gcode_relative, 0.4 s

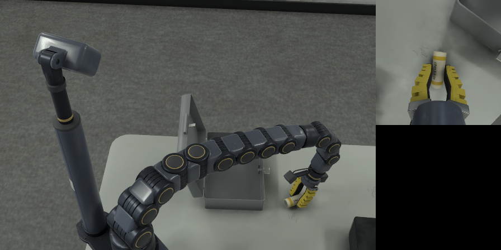R 490 -78 27, -35 11 -93, 30 95 0, 20. Camera -276 -589 1277, 41 54 -73, 78 -62 -3

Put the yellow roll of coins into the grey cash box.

G91 G1 X-24.0 Y26.1 Z50.9 A2.4 B4.5 C16.7 S9.8
